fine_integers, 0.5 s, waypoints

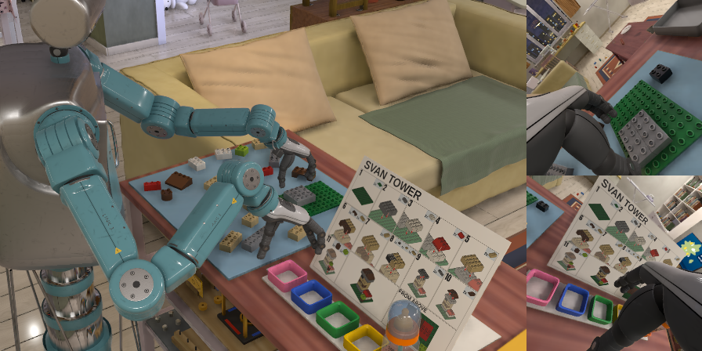R 467 -322 989, 0 0 -100, 100 0 0, 96, tips 15 -12 123, 21 106 124, 4 106 125. L 626 143 871, 0 0 -100, -96 -29 0, 73, tips 15 -3 124, 21 -91 125, 4 -91 125. Base. Camera 114 -1454 1852, 22 84 -50, 97 -25 1
46714,-32170,98907,22205,22219,-1,9600,1504,-1200,12308,2121,10562,12426,405,10631,12533,62583,14260,87077,-25196,18685,29,7333,1509,-254,12430,2096,-9094,12512,429,-9080,12517,0,0,0

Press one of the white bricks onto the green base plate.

46692,-32152,98903,22206,22218,-8,9600,1500,-1198,12309,2123,10560,12426,403,10630,12534,62585,16108,94618,-22232,22187,49,7343,1530,-229,12431,2090,-9118,12507,434,-9074,12518,-8,11,1
